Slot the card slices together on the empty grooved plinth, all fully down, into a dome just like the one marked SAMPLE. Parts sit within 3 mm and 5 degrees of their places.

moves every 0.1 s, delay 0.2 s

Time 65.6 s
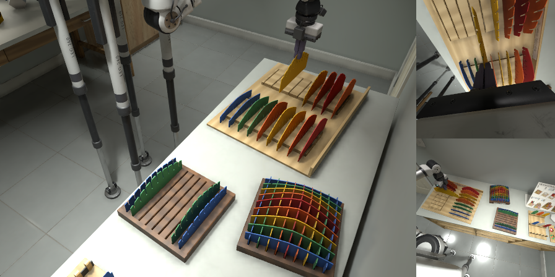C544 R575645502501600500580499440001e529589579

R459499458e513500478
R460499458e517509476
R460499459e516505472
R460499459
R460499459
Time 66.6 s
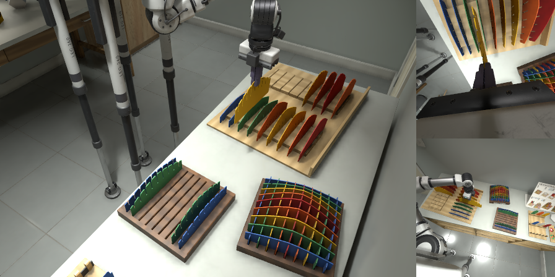C544 R532644457501600500581499441001e543589545

R459499459
R460499459e500508447
R460499459e498512445
R460499459500499501500
R460499459
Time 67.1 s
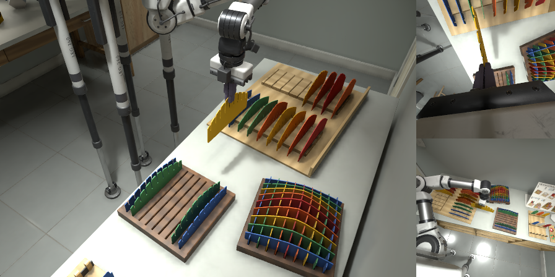C544 R511643435500600500581500441001e543589517

R460499459
R460498458
R460499458
R460499459
R460500460
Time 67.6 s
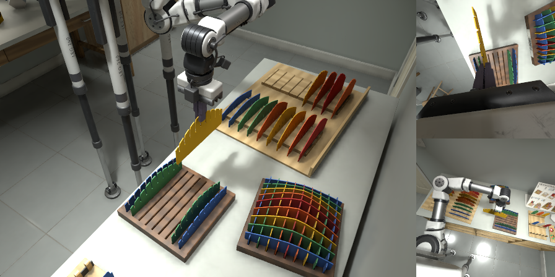C544 R490643413499600500581501442001e533588489

R462501461499499500500
R468505467
R476508474
R486510485
R494510493
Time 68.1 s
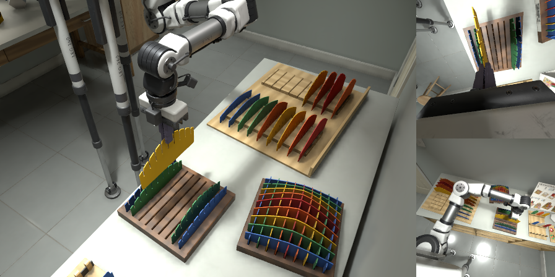C544 R470644393499600500582501443001e518590469

R498506498
R500502499
R500500500
hold
hold
